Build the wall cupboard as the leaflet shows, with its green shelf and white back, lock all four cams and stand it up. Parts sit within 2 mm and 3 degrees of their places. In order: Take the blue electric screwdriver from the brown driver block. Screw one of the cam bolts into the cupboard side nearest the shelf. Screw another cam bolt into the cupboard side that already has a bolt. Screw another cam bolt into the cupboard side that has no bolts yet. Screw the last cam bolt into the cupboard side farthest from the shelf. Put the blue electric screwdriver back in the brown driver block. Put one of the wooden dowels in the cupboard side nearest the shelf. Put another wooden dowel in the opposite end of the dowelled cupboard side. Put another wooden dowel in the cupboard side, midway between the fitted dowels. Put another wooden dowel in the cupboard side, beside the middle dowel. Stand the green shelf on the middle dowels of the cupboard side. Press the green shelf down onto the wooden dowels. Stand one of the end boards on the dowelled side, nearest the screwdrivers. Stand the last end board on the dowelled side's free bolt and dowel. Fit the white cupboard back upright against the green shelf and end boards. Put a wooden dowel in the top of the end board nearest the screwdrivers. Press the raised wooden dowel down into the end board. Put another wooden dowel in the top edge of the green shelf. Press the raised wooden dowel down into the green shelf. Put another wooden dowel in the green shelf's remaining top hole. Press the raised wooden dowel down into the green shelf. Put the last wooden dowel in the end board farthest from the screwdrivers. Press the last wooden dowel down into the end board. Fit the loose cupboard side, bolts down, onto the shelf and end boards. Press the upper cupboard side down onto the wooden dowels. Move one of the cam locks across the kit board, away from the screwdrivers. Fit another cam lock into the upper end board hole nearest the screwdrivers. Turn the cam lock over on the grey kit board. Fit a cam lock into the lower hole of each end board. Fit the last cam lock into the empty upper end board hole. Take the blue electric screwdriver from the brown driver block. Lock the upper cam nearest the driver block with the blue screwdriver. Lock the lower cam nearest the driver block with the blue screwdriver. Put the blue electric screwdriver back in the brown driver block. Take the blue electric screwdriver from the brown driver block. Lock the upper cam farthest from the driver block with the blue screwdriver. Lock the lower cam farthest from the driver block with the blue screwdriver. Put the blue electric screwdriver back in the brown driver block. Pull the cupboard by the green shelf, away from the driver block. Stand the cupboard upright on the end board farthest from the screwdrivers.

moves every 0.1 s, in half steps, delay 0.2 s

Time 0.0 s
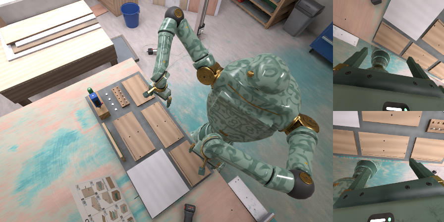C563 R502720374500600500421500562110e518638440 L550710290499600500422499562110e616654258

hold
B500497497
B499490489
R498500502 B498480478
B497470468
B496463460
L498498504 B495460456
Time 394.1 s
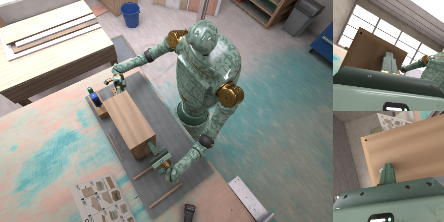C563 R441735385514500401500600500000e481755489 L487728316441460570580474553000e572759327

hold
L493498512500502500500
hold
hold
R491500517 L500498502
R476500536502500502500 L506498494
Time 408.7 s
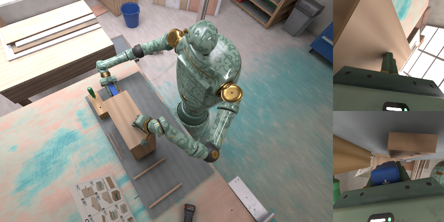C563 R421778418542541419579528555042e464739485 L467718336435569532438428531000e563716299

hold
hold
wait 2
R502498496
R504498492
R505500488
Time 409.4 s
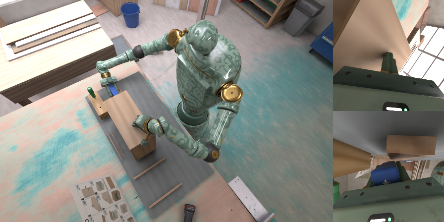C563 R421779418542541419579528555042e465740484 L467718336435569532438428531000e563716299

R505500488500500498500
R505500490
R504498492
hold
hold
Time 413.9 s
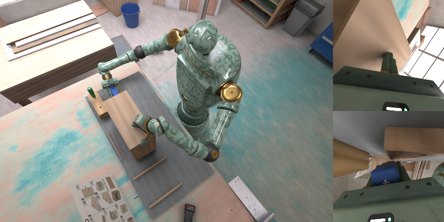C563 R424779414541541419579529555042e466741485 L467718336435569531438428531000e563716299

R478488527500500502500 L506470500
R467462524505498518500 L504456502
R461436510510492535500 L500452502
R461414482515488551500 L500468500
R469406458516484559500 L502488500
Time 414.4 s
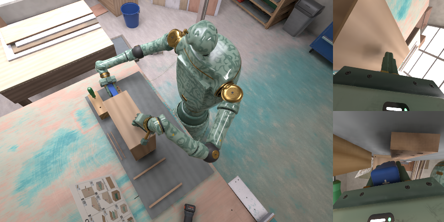C563 R419776418541544420577530556042e464738484 L468713336436570532437429531000e561711298

R475402445520480563500
R477406447524476565500
R477412449528472566500
R477416449532468564500
R477420447538464564500
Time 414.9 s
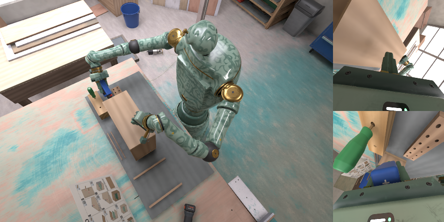C563 R410753408521574436544551574042e457726484 L467708336437571532437429532000e560708298

R477428449542460562500
R475440451548458557500
R473452454549460553500
R475470459543468545500
R480486469532476534500
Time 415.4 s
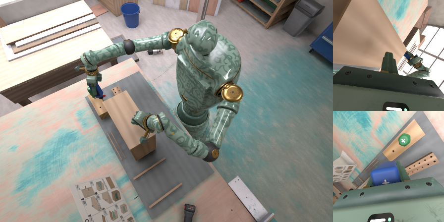C563 R404734395489595470489529595042e451710465 L467709336437571532437429532000e560708298

R487494483517486519500
hold
hold
hold
hold
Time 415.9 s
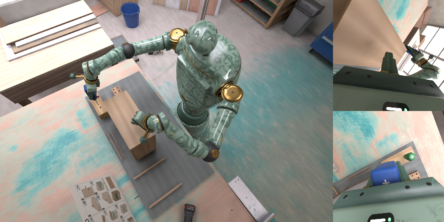C563 R399730388468594489468500595042e452705452 L467709336437571532437429532000e560708298

hold
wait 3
R504498502
R504500502
hold
hold
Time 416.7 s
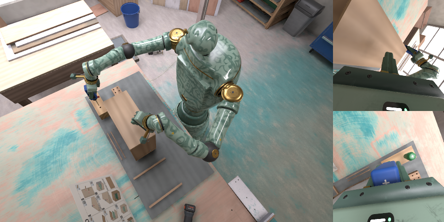C563 R399731388468594488468501595042e452705452 L467709336437571532437429532000e560708298

R502496502
hold
R502500502
R502504502
R500510502
R500516502500498500500
R500518502
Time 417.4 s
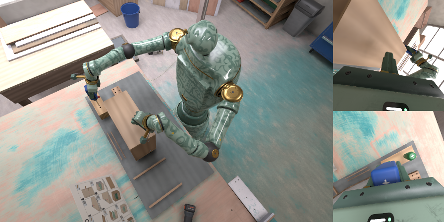C563 R399732389468594488468501595042e452706453 L467709336437571532437429532000e560708298

R500516502
R502514502
R502512502
R502514502
R502520502
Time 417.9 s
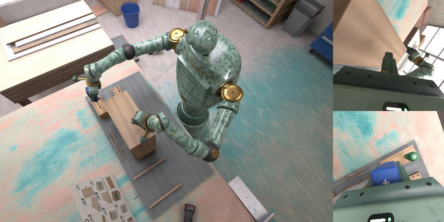C563 R399737389468594488467501594042e452709454 L467709336437571532437429532000e560708298

R502528500
R502538500
R500556500
R498552500
R502532502
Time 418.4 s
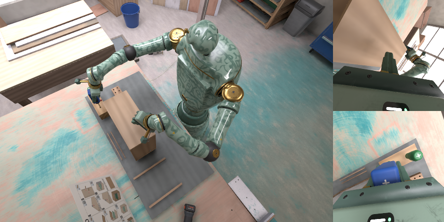C563 R399745389468594488467501594042e453712455 L468709337436570532437429532000e560708298

R504522502
R502514500
R500510500
R500504500
hold
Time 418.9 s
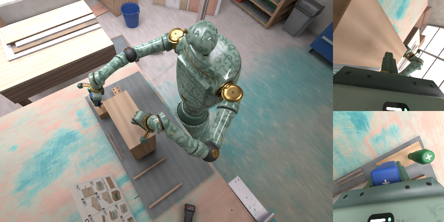C563 R399753389468594488467501594042e454717456 L467709336437571532437429532000e560708298

hold
hold
R500500502500500500522 L501498490492500494500
L505498476479500489500
R502500502 L505496458465500482500
L506496441454502473500
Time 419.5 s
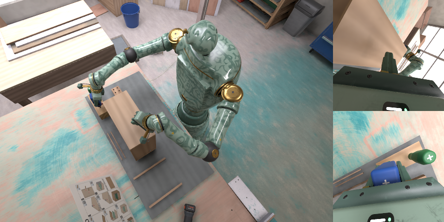C563 R399753389469594488467501594059e454717455 L468709336438572530436431533000e560707298

R510494503 L508494431448504467500e465432516
R523490509 L508492431448504465540
R539482514 L510492433450504463540
R549474519 L510490435454504465540
R557470521 L509490449462504470531
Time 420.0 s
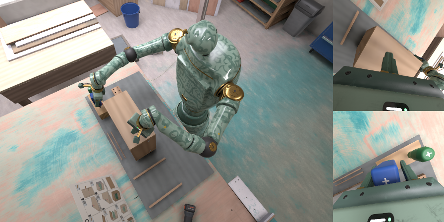C563 R401752390468594488467501594064e453718457 L469708321457590499425465556003e553692301

R563470522498502498500 L506492466475502480500
R584464535490508493500e498496562 L503496482487502489500
R609458549479514487500e501494588 L504498494
R625458550469520482500 L502498502498500500500
R633462544461526478500
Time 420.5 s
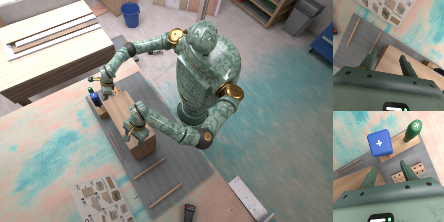C563 R417745395469594485469504595064e452717469 L470706309478594474423499563065e547682307

R632466532458528472500
R632466524460528470460
R625466514462526468460e518496559
R617468507464524468460e517500543
R588474497472518474477e509502521
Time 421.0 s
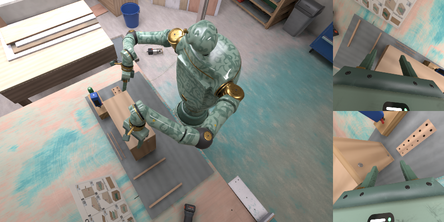C563 R450735406479589460494539592049e456715493 L470706309478594474423500563065e547682307

R559482488481512481500
R529492488491506489500
hold
hold
L502498502
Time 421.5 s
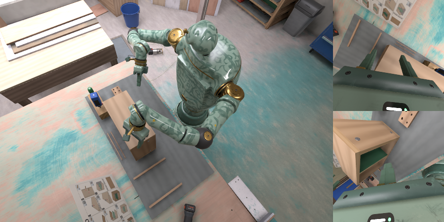C563 R470729405488582444516557580000e458715498 L470706309478594474423500563065e547682307

R502498502
R502488502e501464514 L502486502e510470501
R502470500e503426524 L504468502e518434507
R502452502498500502500e509410523 L504450502500500502500e521414511
R504448504e511418519 L504448502e517420515
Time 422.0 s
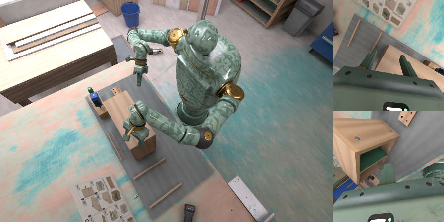C563 R470729405489582444517557581000e458712499 L470706310478594474423500563065e548680307

R500454502e509428513 L502456500e511432515
R498468498e507444510 L498470498e507448512
R498484498500500498500e504468506 L498486498e502468506
Re502486504 L500496498500500500500
R500500502
